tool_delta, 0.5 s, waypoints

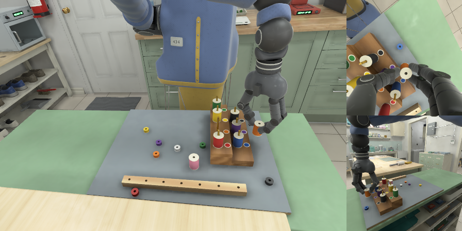R 228 418 476, 2 100 -2, 68 -3 -73, 16, tips 0 -19 175, 15 20 177, -15 19 177. Camera 509, -5 61 79, 100 9 0

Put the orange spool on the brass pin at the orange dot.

R400421389500502432485t500515494i500487495m500490497
